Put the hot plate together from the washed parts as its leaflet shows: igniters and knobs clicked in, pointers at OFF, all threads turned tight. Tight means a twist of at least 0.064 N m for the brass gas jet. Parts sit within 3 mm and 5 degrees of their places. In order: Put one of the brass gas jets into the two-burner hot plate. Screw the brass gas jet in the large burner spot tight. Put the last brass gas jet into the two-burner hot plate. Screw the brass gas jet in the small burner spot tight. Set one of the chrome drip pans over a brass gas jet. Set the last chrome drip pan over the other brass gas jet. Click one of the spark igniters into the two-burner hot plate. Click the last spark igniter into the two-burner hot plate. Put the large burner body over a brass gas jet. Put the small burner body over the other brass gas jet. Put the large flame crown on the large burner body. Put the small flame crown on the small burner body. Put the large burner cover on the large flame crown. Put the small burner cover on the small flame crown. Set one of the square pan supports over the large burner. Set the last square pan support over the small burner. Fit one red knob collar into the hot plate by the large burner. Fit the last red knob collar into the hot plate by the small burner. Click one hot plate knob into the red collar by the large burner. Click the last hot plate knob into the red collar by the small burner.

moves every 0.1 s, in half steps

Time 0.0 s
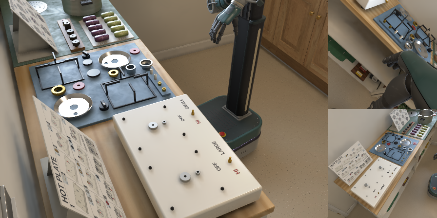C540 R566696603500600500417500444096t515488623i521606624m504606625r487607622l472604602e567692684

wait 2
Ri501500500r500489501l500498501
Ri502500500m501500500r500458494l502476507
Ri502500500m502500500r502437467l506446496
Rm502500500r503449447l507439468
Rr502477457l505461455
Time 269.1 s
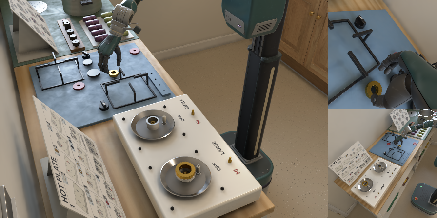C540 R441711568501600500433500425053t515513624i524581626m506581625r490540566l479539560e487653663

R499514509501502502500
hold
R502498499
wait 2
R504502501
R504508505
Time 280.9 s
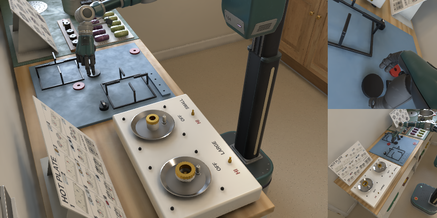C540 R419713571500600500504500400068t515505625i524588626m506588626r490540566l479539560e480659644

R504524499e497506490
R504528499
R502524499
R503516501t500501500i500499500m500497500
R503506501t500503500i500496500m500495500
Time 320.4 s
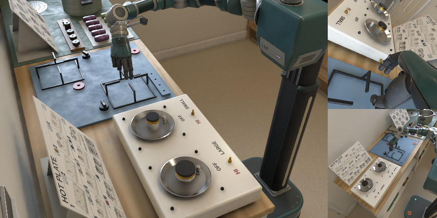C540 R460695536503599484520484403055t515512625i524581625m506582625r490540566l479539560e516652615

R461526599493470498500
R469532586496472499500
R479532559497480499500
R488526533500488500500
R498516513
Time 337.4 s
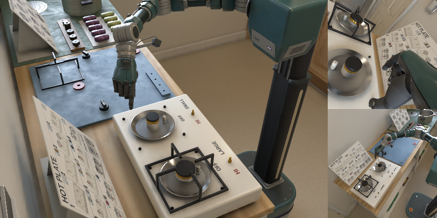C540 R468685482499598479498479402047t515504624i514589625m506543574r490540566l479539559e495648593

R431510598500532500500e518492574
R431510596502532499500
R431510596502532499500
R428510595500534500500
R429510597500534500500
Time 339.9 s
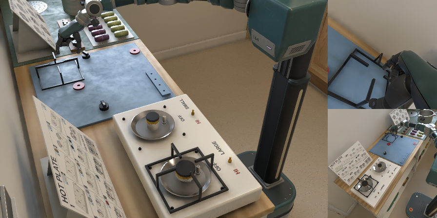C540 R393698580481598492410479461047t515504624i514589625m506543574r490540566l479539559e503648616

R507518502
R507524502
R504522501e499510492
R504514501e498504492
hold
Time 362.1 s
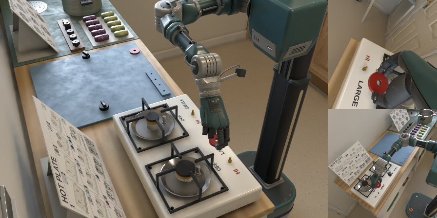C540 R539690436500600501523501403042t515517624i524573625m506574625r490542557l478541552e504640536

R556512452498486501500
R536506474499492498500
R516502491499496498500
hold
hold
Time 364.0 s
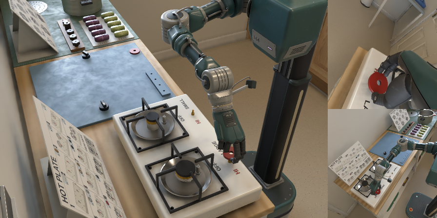C540 R547697430501600500530500405042t515517624i524573625m506574625r490542557l478541552e508645529

R501532502i500495499m500496498r500501500
R503526501
R503516501
R503508501
hold
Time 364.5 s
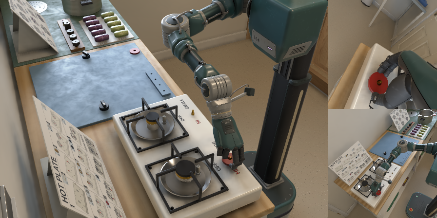C540 R547703430501600500530500405042t515517624i524573625m506574624r490543557l478541552e509649529

hold
R503500501
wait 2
R503504501
R504508501t501506500i500497500m500498500
Rt500502500i500499500m500499500
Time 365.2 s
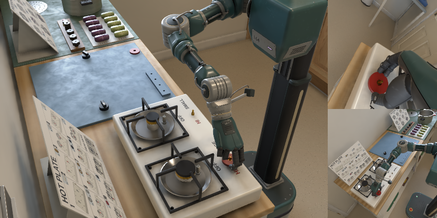C540 R547704430500600500530500405042t515517624i524573625m506574624r490543557l478541552e509650529

R503504501t500499500i500501500m500501500
Rt500499500i500501500m500501500
Rt500498500i500502500m500502500
R501498502t500498500i500503500m500502500
R501498504t500495500i500508500m500506500r500499501l500500501
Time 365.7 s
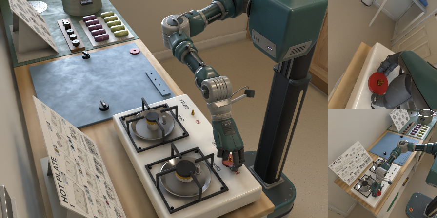C540 R547704430501600500530500405046t514514625i524575625m506576624r490543557l478541552e509650529

Rt501495500i499510500m500507501r500498503l500500503
Ri499506500r500498507l500499503
Rt501499500l501497504
Rl501498503
R502498499m500501500r500500502l501499503
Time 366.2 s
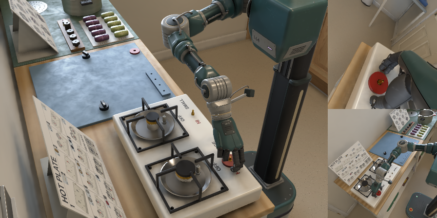C540 R547704430501600500530500405059t515510624i524584625m506583625r490540564l479539556e509650529

R502490499r500500502
R503478501l500500502
R503460501
R501446502
R502446499
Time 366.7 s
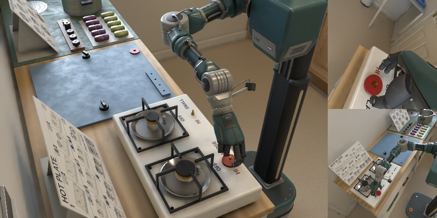C540 R547696430500600500530500405059t515510624i524584625m506584625r490540566l479539559e508646529

R503456501
R503472501
R503486501
hold
hold
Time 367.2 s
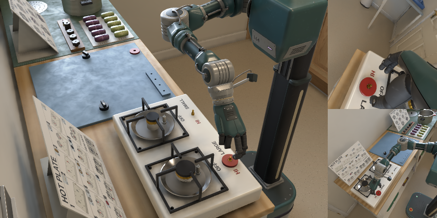C540 R547690430500600500530500405059t515510624i524584625m506584625r490540566l479539559e508643529

hold
B500498500
B500492500
B500484500
R499498504 B499474500
B499465500
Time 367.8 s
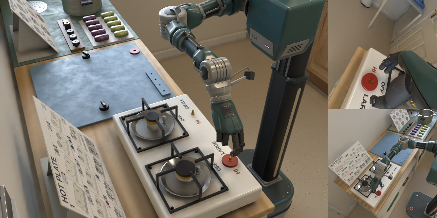C540 R545690435500600501530500405059t515510624i524584625m506584625r490540566l479539559e505643535

B499457500
B499451499
B499446499
B499443500
B499440500
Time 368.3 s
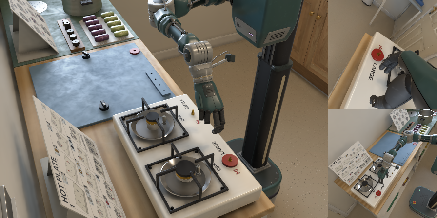C540 R534690459500600500530500405059t515510624i524584625m506584625r490540566l479539559e495643558

B498438500
B498437500
B499438500
B499441500
B499445500
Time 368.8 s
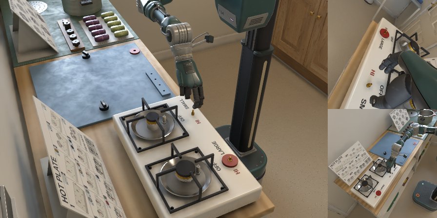C540 R521690489501600500530500405059t515510624i524584625m506584625r490540566l479539559e482643588

B499449500
B499455500
B499463500
R504500499501500502500 B499471500
B499479500
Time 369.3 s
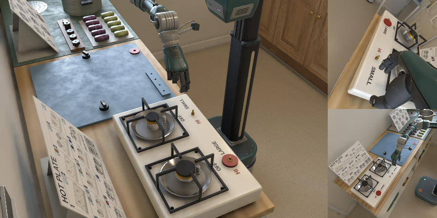C540 R512690510500600500530500405059t515510624i524584625m506584625r490540566l479539559e473643608

B500488500
hold
hold
hold
hold
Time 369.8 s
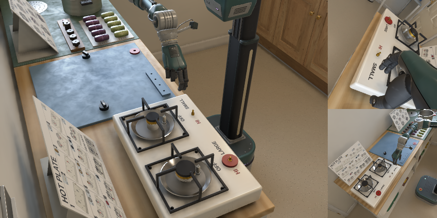C540 R511690512500600500530500405059t515510624i524584625m506584625r490540566l479539559e471643611

hold
hold
hold
hold
R497502516
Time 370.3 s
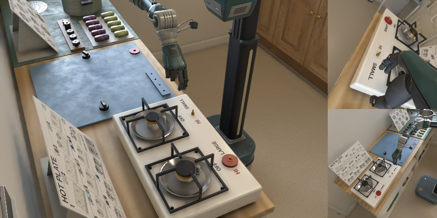C540 R510690512500600500530500405059t515510624i524584625m506584625r490540566l479539559e471643611

R488506533500498500500
R474514561500496500500
R462518584500494500500
R455522601500492500500e457516598
R455522605500492500500e462514603
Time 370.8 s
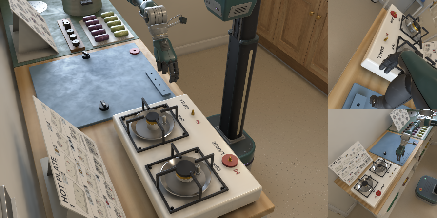C540 R502694529500600500534500406059t515510624i524584625m506584625r490540566l479539559e463646628

R455524607500492500500e469512609
R455524607502492499500
R453524608502492499500
R453524606502492499500
R455524605502492499500
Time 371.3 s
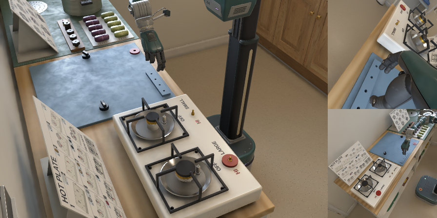C540 R489700557499600500540500408059t515510624i524584625m506584625r490540566l479539559e457650658

R455524605502492499500
R455524605502492499500e517508610
R455524605500492500500e524502606
R455524605500492500500e531502599
R454524604502492499500e535506594
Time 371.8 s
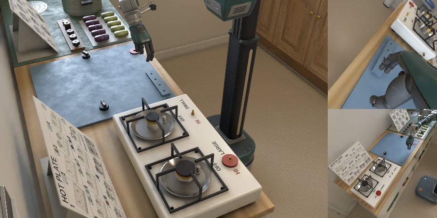C540 R475707588500600499547500412059t515510624i524584625m506584625r490540566l479539559e462652687

R452522604502492499500e539504586
R454524604502492499500e542500583
R455522601500492500500e540492571
R460520591500494500500
R470514569502496499500
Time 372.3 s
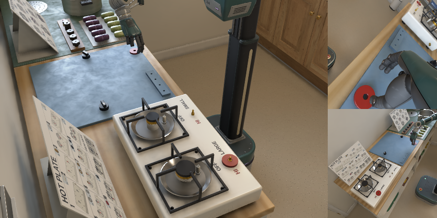C540 R463713614500600499553499415059t515510624i524584625m506584625r490540566l479539559e473651707

R483510544502496499500
R492504520
hold
hold
hold
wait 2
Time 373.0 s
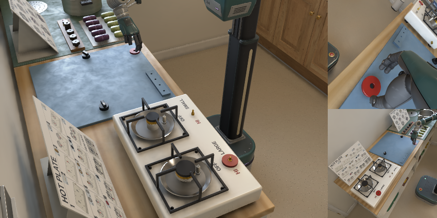C540 R461714618500600500554500416059t515510624i524584625m506584625r490540566l479539559e475651710

R505500496
hold
hold
hold
R503500501
R503504503
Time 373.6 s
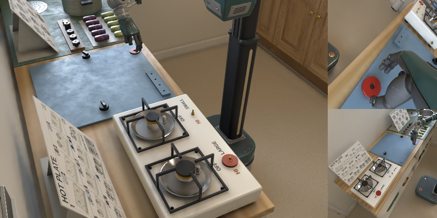C540 R461714618500600500554500416059t515510624i524584625m506584625r490540566l479539559e475651710

R504512505
R502520506
R501524504
R503524501
R503518501
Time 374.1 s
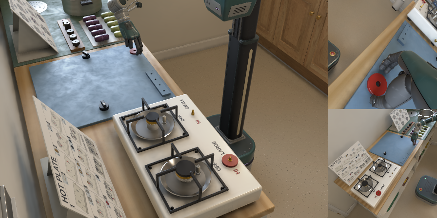C540 R461720619501600500554500416059t515510624i524584625m506584625r490540566l479539559e475653711

R502512499
hold
R502504499
hold
Rt500505500i500495500m500495500
hold
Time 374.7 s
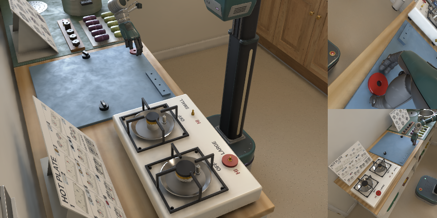C540 R461720619500600500554500416057t515510624i523581625m506582625r490540566l479539559e475653711

Ri500495500
Ri500495500m500495500
Rt499505500i500495500
Ri500495500m500496500
Ri500495500m500496500
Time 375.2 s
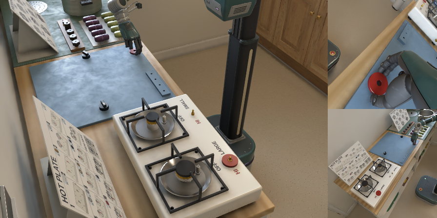C540 R461720619500600500554500416048t515512625i524575625m506576625r490540566l479539559e475653711

Rt500505500i500495500m500496501
Rt500505500i500495500m500496501
Rt500501500i500494500m500495500
Ri500500499m500495500
Rt500503500i500498500m500499500
Rt500509499i500496499m500499499r500500499
Rt500511499i499494499m500498499r500500497l501501498
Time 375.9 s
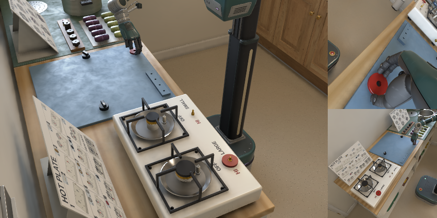C540 R461720619500600500554500416044t515513625i524572626m506572625r490540565l479539559e475653711

Rm500497499
Rm500496499r500500497l501500497
Rt501510499r500500497l500500498
hold
Rr500500497l500500498
R504500499
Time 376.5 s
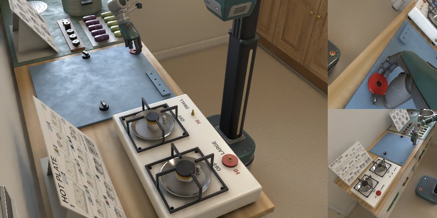C540 R461720619500600500554500416043t515514624i524571625m506572625r490540560l479539555e475653711

R504490499r500501497l500501498
R512474492500498500500
R523458482501496502500
R541450465501492502500r499501499l500501499
R559450449500488500500e480488477
